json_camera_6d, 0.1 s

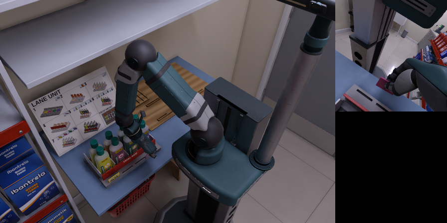R -78 188 1287, 6 48 88, 67 63 -39, 0, tips 16 41 123, 21 52 126, 8 53 125. Base. Camera 2022, 1 -69 -72
{"arm": {"position": [-0.078, 0.188, 1.287], "rotation": [0.738, -0.612, 0.284, 0.672, 0.630, -0.390], "gripper": 0.000, "thumb": [0.016, 0.041, 0.123], "index": [0.021, 0.052, 0.126], "middle": [0.008, 0.053, 0.125]}, "base": [0.000, 0.000, 0.000]}

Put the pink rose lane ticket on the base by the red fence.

{"arm": {"position": [-0.078, 0.187, 1.287], "rotation": [0.738, -0.613, 0.284, 0.672, 0.630, -0.389], "gripper": 0.000, "thumb": [0.023, 0.080, 0.098], "index": [0.018, 0.023, 0.109], "middle": [0.005, 0.037, 0.116]}, "base": [0.051, 0.000, -0.001]}
